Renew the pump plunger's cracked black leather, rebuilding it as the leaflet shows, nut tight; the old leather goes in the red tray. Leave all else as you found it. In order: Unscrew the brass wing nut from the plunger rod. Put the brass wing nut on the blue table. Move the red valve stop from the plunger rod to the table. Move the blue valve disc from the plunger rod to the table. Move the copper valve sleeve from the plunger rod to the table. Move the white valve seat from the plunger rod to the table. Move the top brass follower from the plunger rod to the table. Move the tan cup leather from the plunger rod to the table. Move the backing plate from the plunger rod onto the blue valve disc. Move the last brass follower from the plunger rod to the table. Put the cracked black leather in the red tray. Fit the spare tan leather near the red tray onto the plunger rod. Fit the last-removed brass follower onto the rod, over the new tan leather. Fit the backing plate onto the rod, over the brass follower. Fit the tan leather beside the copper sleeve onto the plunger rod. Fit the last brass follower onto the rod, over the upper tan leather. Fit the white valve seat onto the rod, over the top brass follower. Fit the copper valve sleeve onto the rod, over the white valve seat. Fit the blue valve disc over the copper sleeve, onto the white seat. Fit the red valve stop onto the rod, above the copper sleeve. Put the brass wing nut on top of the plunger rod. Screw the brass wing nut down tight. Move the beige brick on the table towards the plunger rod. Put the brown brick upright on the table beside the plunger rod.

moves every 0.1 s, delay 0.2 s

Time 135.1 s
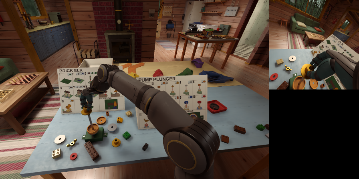C534 R450590349479595477426500567016t512525604i520554605m506552605e534557287 E495534

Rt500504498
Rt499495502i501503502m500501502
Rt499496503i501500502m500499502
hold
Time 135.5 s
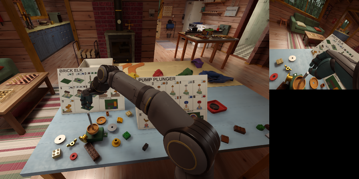C534 R450590349479595477427500568001t514535602i519549604m505549603e534557286 E495534

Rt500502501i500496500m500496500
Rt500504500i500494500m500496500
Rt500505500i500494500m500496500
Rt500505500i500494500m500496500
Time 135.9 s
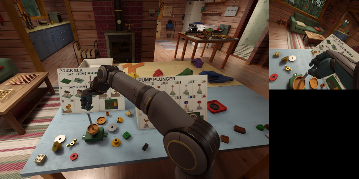C534 R450590349479595477427500568005t513531605i520549606m505548605e534557286 E495534

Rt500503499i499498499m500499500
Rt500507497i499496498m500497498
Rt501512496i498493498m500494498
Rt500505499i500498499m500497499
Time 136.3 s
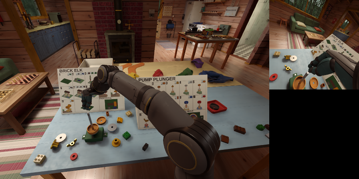C534 R450590349479595477427500568000t513535605i521544606m505544605e534557286 E495534

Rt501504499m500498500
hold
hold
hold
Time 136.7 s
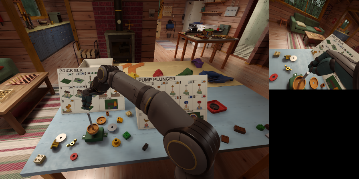C534 R450590349479595477427500568000t513536604i520542605m505542605e534557286 E495534

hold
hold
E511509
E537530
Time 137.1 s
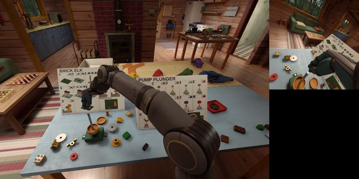C534 R450590349479595477427500568000t513536604i520542605m505543605e534557286 E495534

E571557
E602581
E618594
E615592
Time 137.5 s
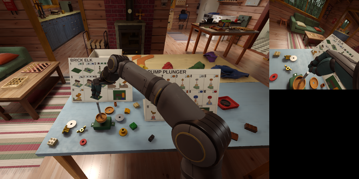C538 R455586352477595479433500574000t513536604i520542605m505543605e532552283 E502540

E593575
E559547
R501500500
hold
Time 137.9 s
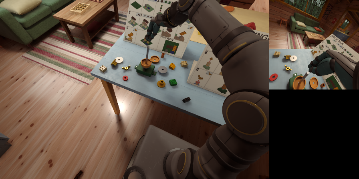C558 R513579365470595491473500596000t513536604i520542605m505543605e552545268 E529561

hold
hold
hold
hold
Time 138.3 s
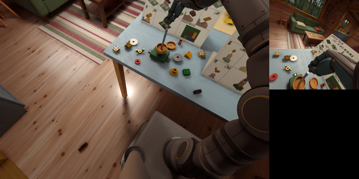C566 R535579360469595496488500599000t513536604i520542605m505543605e559545258 E535566

R494502504500499499500
R486506509501498497500t500495501i500506501m500507501
R473517519502496495500t500478502i502521502m501523502
R462526526502494493500t500471501i501529501m501533500
R454534532502493491500t500471500i500524500m500526500
R450537534503492491500t500481498i498516498m499516498
